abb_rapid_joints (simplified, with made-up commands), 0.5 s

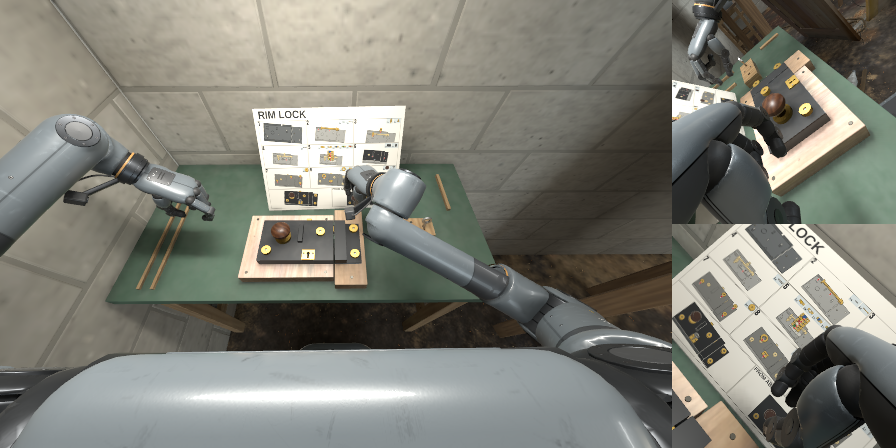R joints 19 39 -46 129 7 -72 47, 513 -54 987, 21 7 -98, 92 32 22, 19, tips 17 29 124, 25 64 125, 6 64 125, -13 40 67. L joints 3 76 1 114 112 -84 -65, 436 333 1010, 0 1 -100, 1 100 1, 27, tips 17 -16 108, 27 -76 109, 6 -43 75, -13 -40 66. Torso joints 712. Base. Camera 121 -1 1453, 55 -1 -84, -1 -100 0
T_ROB_R: MoveAbsJ [19.4,39.3,-45.6,129.3,7.1,-72.2,47.4], v10, fine, tool0;
T_ROB_R: g_MoveTo 19.4;
T_ROB_R: Set_thumb [16.6,28.6,123.6];
T_ROB_R: Set_index [25.1,64.5,124.8];
T_ROB_R: Set_middle [5.6,64.5,124.6];
T_ROB_R: Set_ring [-13.1,40.3,67.1];
T_ROB_L: MoveAbsJ [3.1,75.7,1.4,114.2,112.0,-84.4,-64.8], v10, fine, tool0;
T_ROB_L: g_MoveTo 26.6;
T_ROB_L: Set_thumb [16.9,-16.5,107.6];
T_ROB_L: Set_index [26.6,-75.8,109.0];
T_ROB_L: Set_middle [5.6,-43.4,74.8];
T_ROB_L: Set_ring [-13.1,-40.1,66.3];
Set_torso [711.8];
Set_base [0.0,0.0,0.0];

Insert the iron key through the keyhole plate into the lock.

T_ROB_R: MoveAbsJ [0.3,52.1,-31.5,135.3,1.8,-60.2,51.6], v300, fine, tool0;
T_ROB_R: g_MoveTo 20.2;
T_ROB_R: Set_thumb [16.4,28.0,123.7];
T_ROB_R: Set_index [25.2,64.8,124.9];
T_ROB_R: Set_middle [5.6,64.8,124.7];
T_ROB_R: Set_ring [-13.1,40.1,67.5];
T_ROB_L: MoveAbsJ [3.1,75.7,1.4,114.2,111.9,-84.3,-64.8], v10, fine, tool0;
T_ROB_L: g_MoveTo 27.0;
T_ROB_L: Set_thumb [17.0,-16.9,107.7];
T_ROB_L: Set_index [26.5,-76.0,109.0];
T_ROB_L: Set_middle [5.6,-43.4,75.0];
T_ROB_L: Set_ring [-13.3,-40.2,65.9];
Set_base [-0.1,0.0,0.0];
